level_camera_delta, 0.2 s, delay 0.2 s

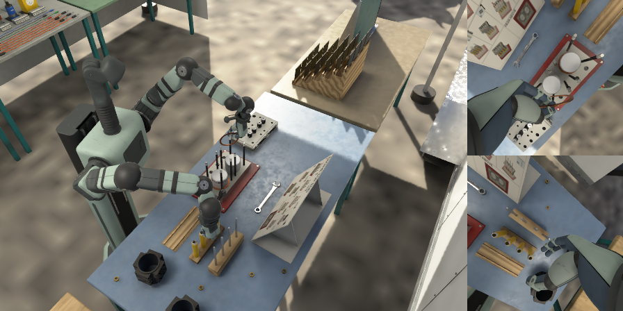R -121 1146 714, -50 67 55, 46 74 -48, 52, tips 12 7 104, 20 72 105, 5 72 105, -8 34 55. L -32 1150 1189, -64 64 43, -53 -77 36, 0, tips 13 -35 103, 20 -42 105, 5 -43 104, -8 -35 49. Base. Camera 1428, -1 74 68, 100 1 0

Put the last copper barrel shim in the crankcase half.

R500500500500500500501t500500501i500500500m500500500r500500499 L500548500499500500500t501497499i499501499m500500500r500500500 B500500500
